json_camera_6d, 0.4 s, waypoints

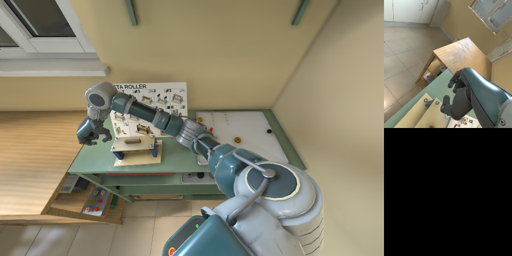R -372 61 524, 2 65 76, -95 25 -19, 11, tips 17 28 107, 18 65 108, 6 44 74, -10 41 66, -21 39 59. Base. Head -39 50. Camera 618, 0 -64 -77
{"arm": {"position": [-0.372, 0.061, 0.524], "rotation": [0.316, 0.712, -0.627, -0.948, 0.253, -0.191], "gripper": 0.011, "thumb": [0.017, 0.028, 0.107], "index": [0.018, 0.065, 0.108], "middle": [0.006, 0.044, 0.074], "ring": [-0.010, 0.041, 0.066], "little": [-0.021, 0.039, 0.059]}, "base": [0.000, 0.000, 0.000], "head": [-0.680, 0.874]}

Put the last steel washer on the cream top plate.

{"arm": {"position": [-0.372, 0.062, 0.524], "rotation": [0.316, 0.712, -0.627, -0.949, 0.253, -0.191], "gripper": 0.011, "thumb": [0.018, 0.029, 0.107], "index": [0.018, 0.065, 0.108], "middle": [0.006, 0.044, 0.074], "ring": [-0.010, 0.041, 0.066], "little": [-0.021, 0.040, 0.059]}, "base": [0.036, 0.041, 0.001], "head": [-0.679, 0.874]}
